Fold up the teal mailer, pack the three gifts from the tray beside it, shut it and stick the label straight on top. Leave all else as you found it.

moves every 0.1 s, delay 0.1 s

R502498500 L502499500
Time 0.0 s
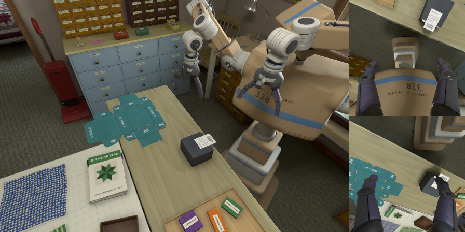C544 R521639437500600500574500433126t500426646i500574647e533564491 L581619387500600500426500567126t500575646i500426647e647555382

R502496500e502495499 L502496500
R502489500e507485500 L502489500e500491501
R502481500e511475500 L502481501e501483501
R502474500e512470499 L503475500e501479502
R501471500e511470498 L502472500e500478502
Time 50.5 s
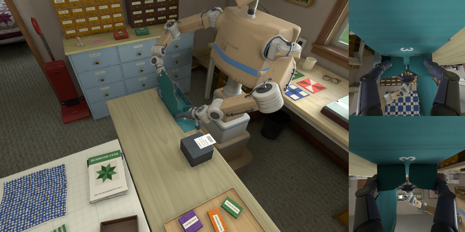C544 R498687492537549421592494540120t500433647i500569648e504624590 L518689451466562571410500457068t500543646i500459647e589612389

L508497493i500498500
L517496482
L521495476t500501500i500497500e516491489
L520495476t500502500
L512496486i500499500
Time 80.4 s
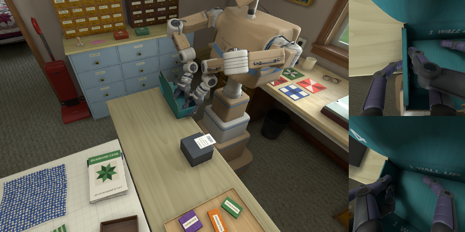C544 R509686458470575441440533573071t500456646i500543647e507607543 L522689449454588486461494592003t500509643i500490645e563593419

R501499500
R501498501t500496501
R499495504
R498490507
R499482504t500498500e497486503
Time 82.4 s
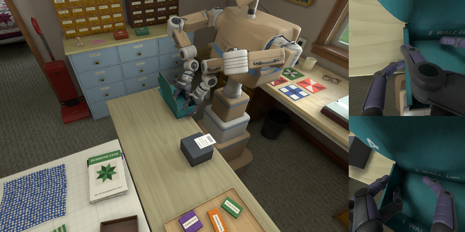C544 R510682456470574440441534573073t500453645i500543647e507604542 L521689450454588486461494592003t500510643i500490644e563593419

R500509505
R499510506t500506501
R499512506t500509501
Rt500512501
Rt500515501
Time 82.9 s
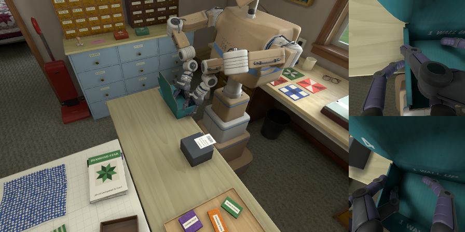C544 R509683458470573439441537572080t500447645i500543647e506605545 L521689450454588486461494592003t500510643i500490644e563593419

Rt500517501
Rt500519501
Rt500521500 Lt500483491i500528484
Rt500522500 Lt500489495i500520490
Rt500523500 Lt500492497i500515493
Rt500524499 L502503500t500495498i500511495
Rt500525499 L502502500t500496499i500508497
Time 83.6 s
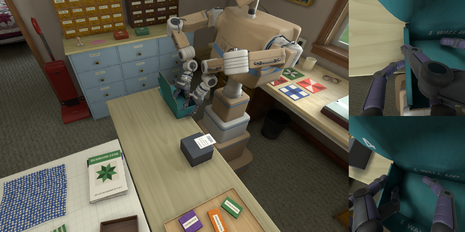C544 R509682457471573438441538572076t500450646i500543647e506605545 L521689450454588486461494592004t500511644i500490644e563593419

Rt500526499 Lt500497499i500506498
Rt500527498 Lt500497500i500504499
Rt500527498 Lt500498499i500503499
Rt500527497 Lt500498499i500502499
Rt500528497 Lt500498499
R499511506t500528497 L502500500t500499500i500501500
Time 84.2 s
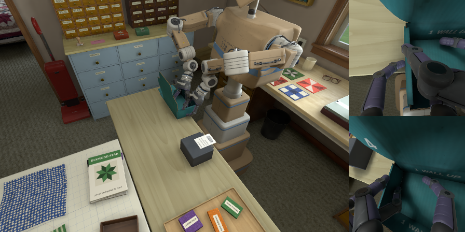C544 R510682457471573438441538572073t500453646i500543647e506605545 L522690450454588487461494592008t500514645i500489645e563594419

R499510506t500528497 L502499500500501500500t500501500i500499500
Rt500528497 L502498500t500502500i500497500
Rt500528497 L502497500500501499500t500504500i500495500
R498511507t500528496 L501496501t500513500i500486501
L501496501500501500500t500514500i500486502
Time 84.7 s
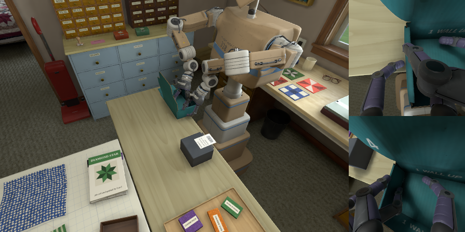C544 R510682456471573438441538572070t500456646i500543647e506605544 L522689450455588487462494592021t500521646i500484645e563593418

Lt500513500
L500498501t500508500i500494501
hold
Lt500501500i500498500
Lt500499500
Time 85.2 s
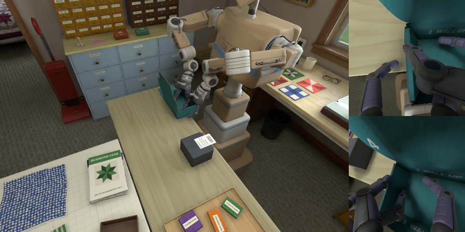C544 R510682456471573438441538572070t500457646i500543647e506605544 L522688450454588488463494593046t500535646i500473647e564592418

Lt500497500
Lt500496500
L500500502t500495500
Lt500495500
hold
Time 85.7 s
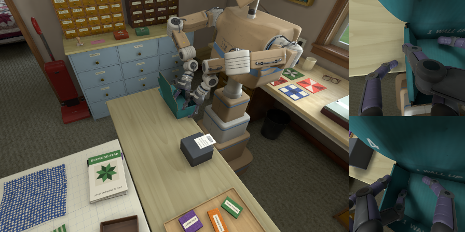C544 R510682456471573438441538572070t500457646i500543647e506605544 L522689450454588488463494593042t500531646i500472647e564593418

L500499501t500497500
Lt500497500
hold
hold
Lt500498500
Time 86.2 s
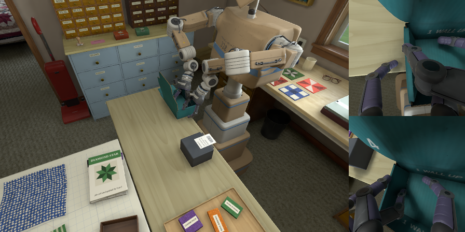C544 R510682456471573438441538572070t500457646i500543647e506605544 L522689450454588488463494593040t500529646i500472647e564593418

R497511507t500520498i500506500 Lt500499500i500505500
R499506505505501502500t500507502i500518500 L499499502
R500498504505502502500t500491505i500529500 L499500504t500500499
R498488508t500474500i500536493 L499501505t500497499i500502499
R496478516t500463491i500532488 L500501505t500496499i500502499
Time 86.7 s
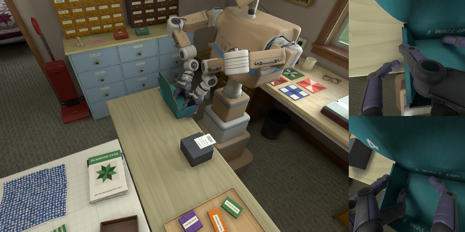C544 R510680458469574441442535574107t500446650i500570647e506603543 L521689451454588488463494593035t500528646i500477646e563593419

R493476529t500466488i500521489 L500500505t500495500i500503499
R492480540501501499500t500477489 L500500505
R497483548500506490500t500488494 Lt500497500i500502500
R503484551499512480500t500495497 Li500503500
R504486547498517473500t500498498 Lt500498500
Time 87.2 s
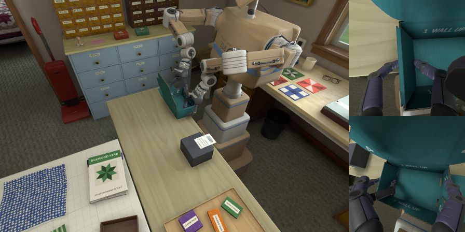C544 R508670479475578443454542578126t500409636i500590636e500595563 L521690452454588488463494593029t500524645i500478646e562593420

R501488541498518470500
R498490539499518469500e499498554 Lt500498500i500504499
R497492537498519468500e503501553 Lt500497499
R497497533498519468500e505511550 Li500504499
R495503529498519468500e506516544
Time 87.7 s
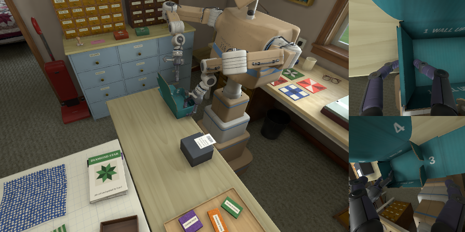C544 R507666499501582443512557582126t500409635i500591636e500596591 L521690452454588488463494593026t500522645i500479646e563594420

R494511524498518469500e509520534 Lt500498500
R494515520498518469500e508520526
R493517517498519469500
R492519514497519469500 Li500504499
R491522506497519469500 Li500503500
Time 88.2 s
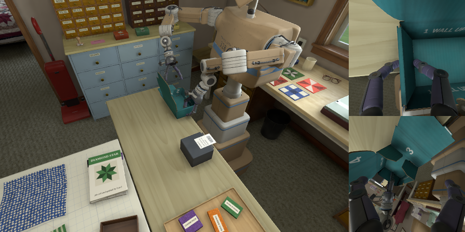C544 R504674509525571434566537565126t500409635i500591636e505606606 L521690452454588488463494593026t500522646i500480646e562594420

R489523498498518470500 Lt500499500i500502500
R490523491498518470500 Li500501500
R493521485498516474500
R499516475499511483500 Lt500499500
R505510468 Li500500501
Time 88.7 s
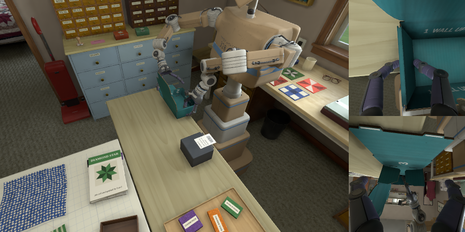C544 R499686503535553423591500541126t500409635i500591636e505620599 L521690453454588488463494593026t500522646i500480646e563593420

R506504477
Lt500500499
hold
Li500500499
Lt500499500
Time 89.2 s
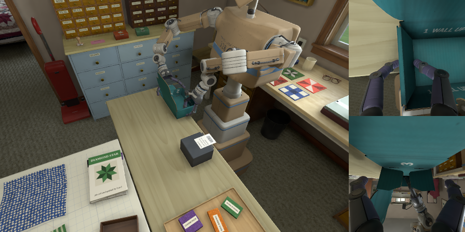C544 R500687498534553423591500540126t500409635i500591636e505622595 L521690452454588488463494593028t500523645i500479647e562593420

hold
R502498499 L503499499t500498500i500503499
R502498498 L503499498t500497500i500505499
L503499498
Li500503499
hold
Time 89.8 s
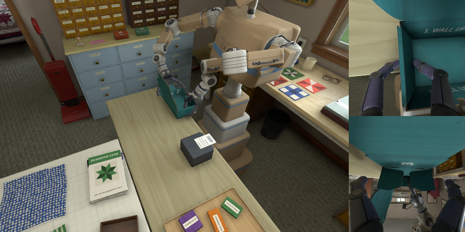C544 R500687497534553423591500540126t500409635i500591636e504622595 L521690452454588488463494593025t500522646i500480646e563594420

Lt500499500i500501500
R502498497t500507506i500492506 Li500500501
R506496490t500511508i500488508
R508495485t500512508i500488508
R506496489t500513506i500488507 Li500501499
R503498496t500501500i500498501
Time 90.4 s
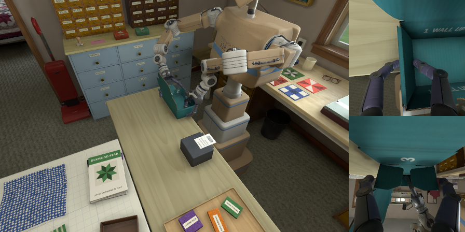C544 R502686493534553423591500540126t500422644i500579644e504623593 L521690452454588488463494593026t500522646i500480647e563593420

Rt500503501i500493502 Lt500500499i500500499
R502499499t500506502i500487504
Rt500509504i500486505
Rt500514506i500481507 Lt500499500i500502500
R503499499t500513505i500484506 Lt500498500i500505499
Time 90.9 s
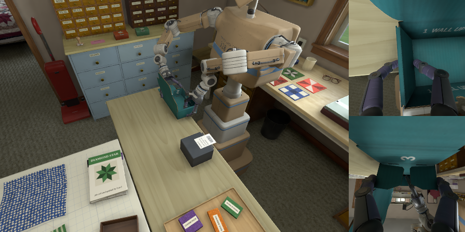C544 R502686493534553423591500540126t500426646i500571647e504623593 L521690452454588488463494593028t500522645i500478647e563593420

Rt500510503i500489504 Lt500497500i500506499
R503500498t500506501i500494502 Lt500498500
Rt500503500i500496501 Lt500499500i500505499
Rt500501500i500498500 Li500504499
Rt500500501i500499500 Lt500501500i500503499
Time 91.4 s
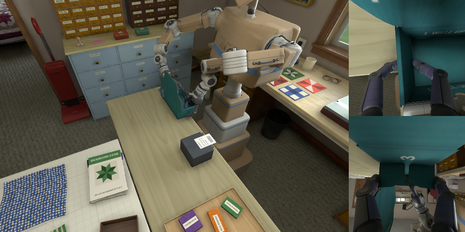C544 R502686492534553423591500540122t500430647i500569648e504623592 L521690452455588488463494593026t500521646i500478647e563594420

Rt500501500i500499500 Li500502499
R502499500i500499501
Rt500501501i500500501
Rt500500501i500500501 Li500504499
Lt500498500i500506499
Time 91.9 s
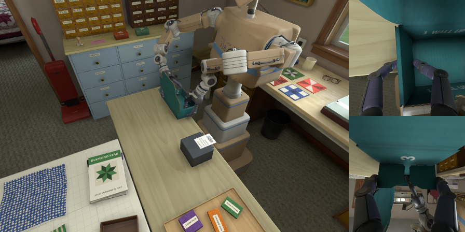C544 R503686493534553423591500540126t500426646i500574647e504623593 L521690452454588488463494593028t500522646i500478647e563593420

hold
Rt500503501i500496501
Rt500504501 Lt500499500i500504499
R501499500i500495501 Li500503499
Rt500505502i500495502 Lt500501500
Ri500494503
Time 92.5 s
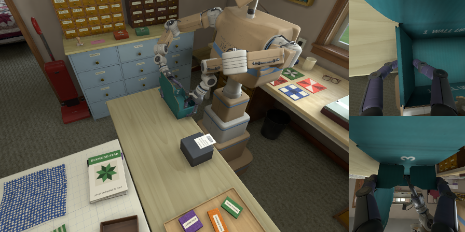C544 R502686493534553423591500540126t500426646i500573646e504623593 L521690452454588488463494593027t500522646i500478647e563593420

Rt500505502 Li500502500
Rt500506502i500493503
Ri500492503
hold
Ri500491503
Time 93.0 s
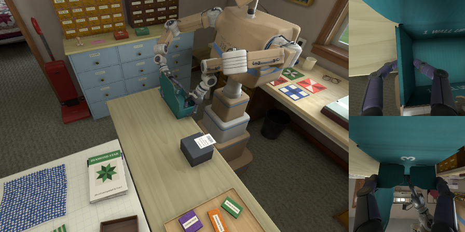C544 R502686493534553423591500540126t500428647i500573647e504623593 L521690452454588488463494593028t500523646i500478647e563593420

Rt500503501i500495501
Rt500505501i500492502
Rt500509503i500487504
Rt500511503i500484504
Rt500509503i500487504
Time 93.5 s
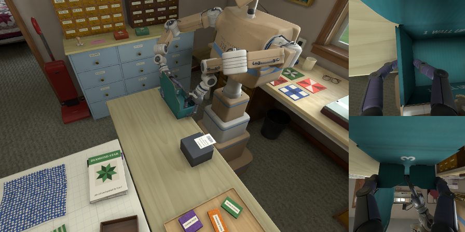C544 R502686493534553423591500540122t500430647i500569648e504623593 L521690452454588488463494593028t500523646i500478647e563593420

Ri500490503
R502499499t500505501i500493502
Rt500504501i500495501
Rt500503501i500496501
Rt500502500i500498500
R502499499t500501500i500499500
Rt500501500i500501500
Rt500500501i500501500
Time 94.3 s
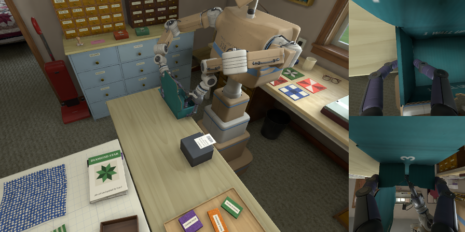C544 R503686493534553423591500540124t500430647i500570647e504623593 L521690452454588488463494593028t500523646i500478647e563593420

Rt500500501
Rt500501500
Rt500504501i500496501
Rt500508502i500491503
Ri500489503 Lt500497499i500506498
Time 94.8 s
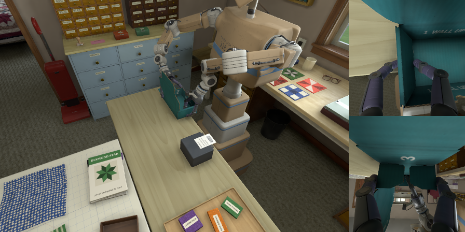C544 R503686493534553423591500540126t500428646i500573647e504623593 L521690452454588488463494593028t500523646i500478647e563593420

Ri500491503 L502499499t500488496i500518493
Rt500504501i500494502 L502499498t500479492i500531486
Rt500503501i500497501 Lt500475489i500537480
Rt500501501i500498501 L502499500t500483492
Rt500501501i500498501 L502499500t500484492i500529484
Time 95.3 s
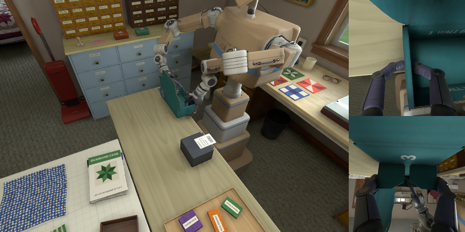C544 R502686493534553423591500540126t500429646i500571647e504623593 L522690451455588487463494593003t500510642i500490643e563594419

Rt500501500i500499500
L502499499t500483492i500528485
Rt500503500i500497501 Li500528484
Rt500502500 L503499499500499500500
L503498498
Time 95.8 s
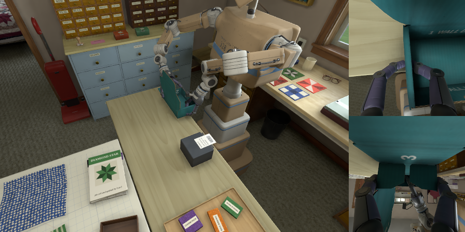C544 R503686493534553423591500540126t500429646i500572647e504623593 L522690451455588487462494592003t500511643i500491643e563594419

Lt500481490i500529483
Rt500500501i500498501 L502499498
hold
hold
Rt500501500i500499500
Rt500503500i500497500
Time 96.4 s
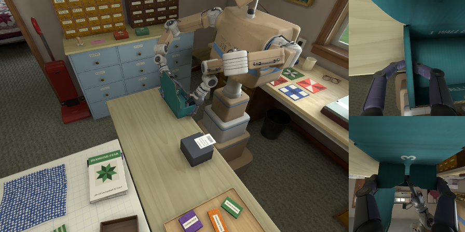C544 R503686493534553423591500540126t500429646i500572647e504623593 L522690450455588487462494592003t500511643i500492644e563594419

Rt500504501i500496501 L502499500
Rt500503501 L502502500
Rt500501500i500497501 L502505499
Ri500498501 L502506499
L502508499
Ri500499500 L502508499
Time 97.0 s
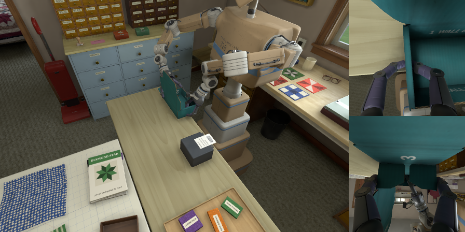C544 R503686493534553423591500541126t500429646i500571647e504623592 L522691450454588487462494592003t500511643i500492643e563595419

hold
hold
Rt500501500
R500498502
R495498512 L502506499
R492498522t500500501 L502505499
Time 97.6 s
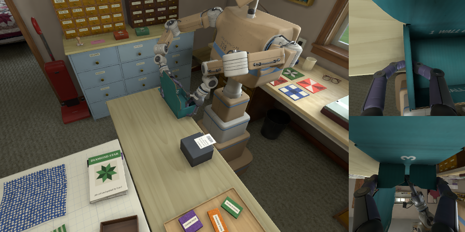C544 R502686495534553423591500541126t500429646i500571646e504623594 L522691450454588487462494592003t500511643i500492643e563595419

R495497527
R500495526t500498500i500501500 L502505499
R502496515
R502497504
hold
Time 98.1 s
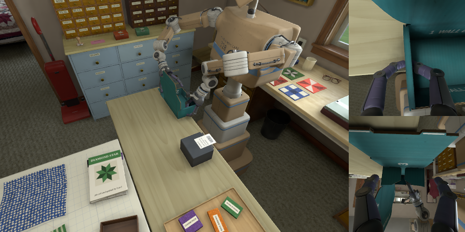C544 R500685505534553423591500540126t500428646i500572646e506621601 L522691450454588487462494592003t500511643i500492643e563595418

hold
L501499499500500500500
hold
hold
L502500500
hold
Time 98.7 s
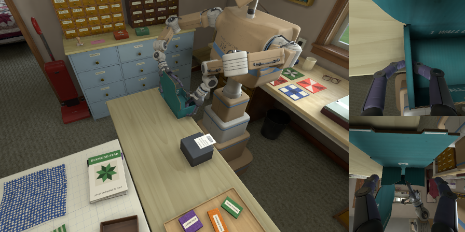C544 R500685504534553423591500540126t500428646i500572646e506620602 L522691450454588487462494592003t500511643i500492643e563595418

R502499500 L502501500
L502504500
R501500500 L502506500
L502506500
hold
hold
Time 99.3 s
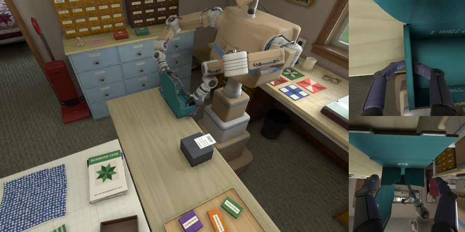C544 R500685505534553423591500540126t500428646i500572646e506621601 L522691450454588487462494592003t500511643i500492643e563595418

R505487503500492513500t500510500i500490500
R509476505501484526500t500513500i500488500
R511472504502482531500t500512500i500488500
R511474499503482530500t500508500i500489500
R510476493503481531500t500505500i500489500
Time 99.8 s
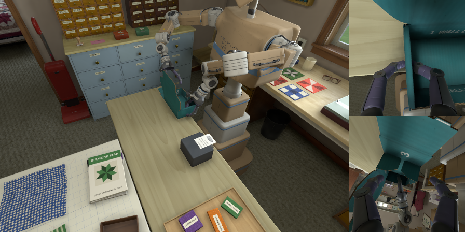C544 R504675506527568432572533561100t500441646i500558647e504610604 L522691450454588487462494592003t500511643i500492643e563595418

R509478487503480531500t500504500i500488500
R509481484502481530500t500505500i500489500
R508483482502482530500t500507500i500495500
R508487478502481531500t500508500i500495500
R507493474503481531500t500508500
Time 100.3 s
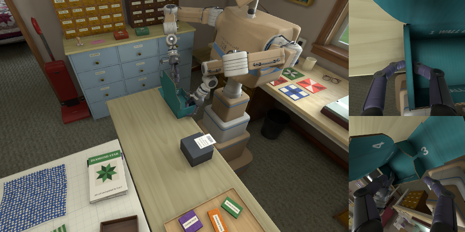C544 R507667498506581442520556580078t500451646i500546647e500599592 L522691450454588487462494592003t500511643i500492643e563595418

R505499471502481531500t500499500i500493500e495487454
R504503469502481531500t500508500i500480498e498491454
R504506469502482531500t500502500i500500499e501495452
R504507469502483530500i500505500
R502512468501486524500t500499500i500510501
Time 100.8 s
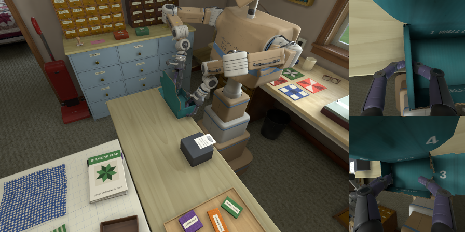C544 R508669482479580444461546580065t500457646i500538646e499594567 L522691450454588487462494592003t500511643i500492643e563595419

R500517467501490517500
R501518467500492513500
R503516468500494510500
R506511472500497506500
R509507476
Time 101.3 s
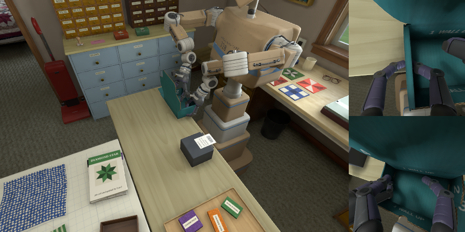C544 R508677465469575441441533573070t500456646i500543647e504601550 L522691450454588487462494592003t500511643i500492643e563595419

R510504478
R510503481
R507501488
R504499496
hold
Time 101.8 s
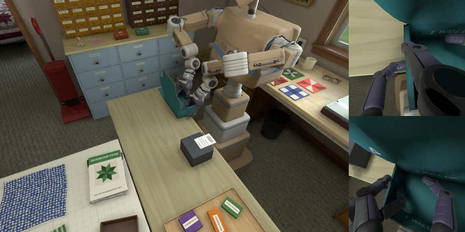C544 R511679457469575441441533574070t500456646i500543647e507603542 L522691450454588487462493592003t500511643i500492643e563595419

R501499501
hold
hold
R500499501
hold
R500499501
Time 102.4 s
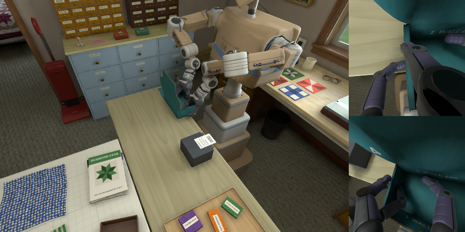C544 R511679457469575441441533573070t500456646i500543647e507603542 L522691450454588487462493592003t500511643i500492643e563595419

hold
hold
hold
R501504500
R501509501
R500509502
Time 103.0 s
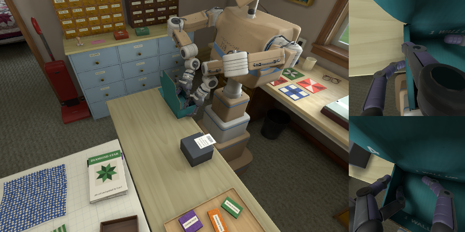C544 R511681457469575441441534573070t500456646i500543647e507605542 L522691450454588487462493592003t500511643i500492643e563595419

R499507504t500501500
R499509505
R499510505t500505500
R500509505t500507500
Rt500510500
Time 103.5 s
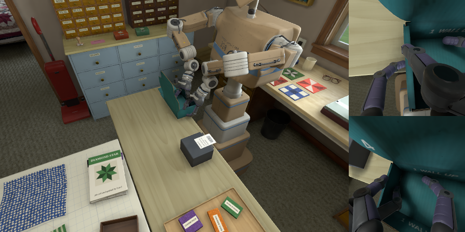C544 R510683458470573439442536573077t500449645i500543647e506606545 L522691450454588487462494592003t500511643i500492643e563595419

Rt500512501
Rt500513501
Rt500514501
Rt500515500
R500508504t500516500
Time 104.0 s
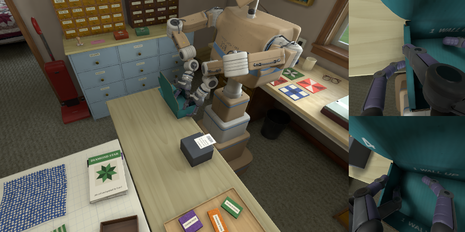C544 R511682458470573439442537573075t500451646i500543647e506607545 L522691450454588487462494592003t500511643i500492643e563595419

R499511505t500517500
R499513506t500518500
R499514507 Lt500479489
R499514506t500520499
Rt500522499
